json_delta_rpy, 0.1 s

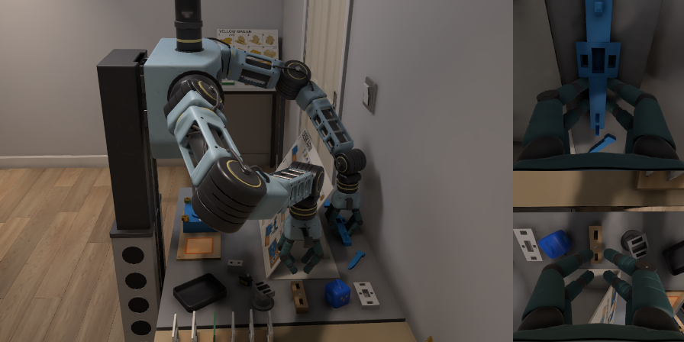R 303 -259 913, 0 1 -100, -100 0 0, 13, tips 18 -14 131, 19 15 131, -19 15 131, -19 -15 131. L 485 35 815, 0 0 -100, 100 0 0, 20, tips 18 17 131, 19 -19 131, -19 -19 131, -19 17 132. Base. Camera 130 -1139 1572, 7 90 -43, 100 -7 2

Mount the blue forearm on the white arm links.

{"right": {"grip": 0.12}, "left": {"grip": 0.02, "thumb": {"thumb_x": 0.0, "thumb_y": -6.5, "thumb_z": -5.4}, "index": {"index_x": 0.0, "index_y": 8.6, "index_z": -9.3}, "middle": {"middle_x": 0.0, "middle_y": 9.6, "middle_z": -9.3}, "ring": {"ring_x": 0.0, "ring_y": -8.7, "ring_z": -9.4}}}
